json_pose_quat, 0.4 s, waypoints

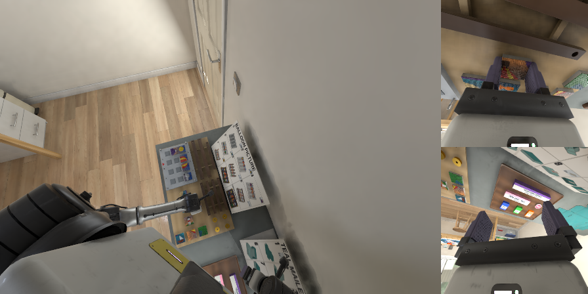R 74 -210 1077, -20 7 -98, -7 -100 -6, 94. L 154 158 843, 0 0 -100, -59 -81 0, 45. Base. Camera 206 31 1794, 30 20 -93, 56 -83 0
{"right": {"position": [0.074, -0.210, 1.077], "rotation": [0.033, -0.994, 0.031, 0.104], "gripper": 0.094}, "left": {"position": [0.154, 0.158, 0.843], "rotation": [0.002, -0.951, 0.309, 0.000], "gripper": 0.045}, "base": [0.000, 0.000, 0.000]}

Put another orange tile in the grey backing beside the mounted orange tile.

{"left": {"position": [0.163, 0.175, 0.885], "rotation": [0.002, -0.979, 0.206, -0.001], "gripper": 0.035}}
